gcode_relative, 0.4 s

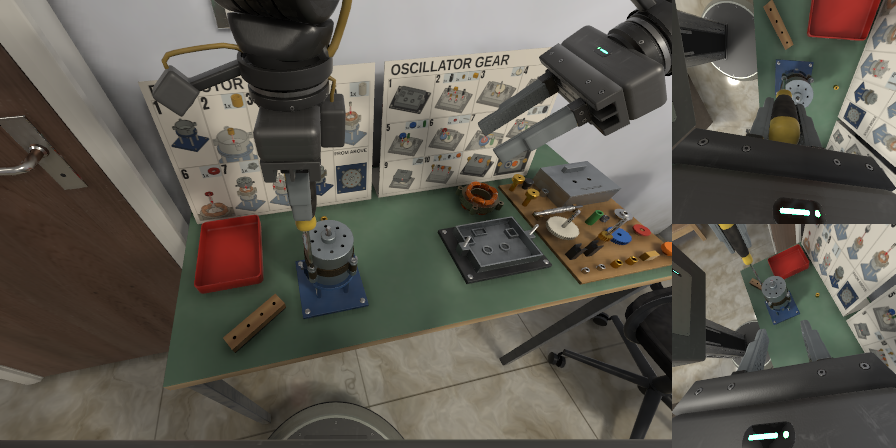R 425 -196 316, 0 71 -71, 100 -1 0, 46. L 357 37 280, 0 0 -100, 100 4 0, 29. Base. Head 0 50. Camera 127 -1 509, 64 0 -77, 0 -100 0

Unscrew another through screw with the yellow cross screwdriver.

T2 G91 G1 X0.4 Y-0.3 Z4.4 A-0.1 B-0.1 C-35.0 S0.4
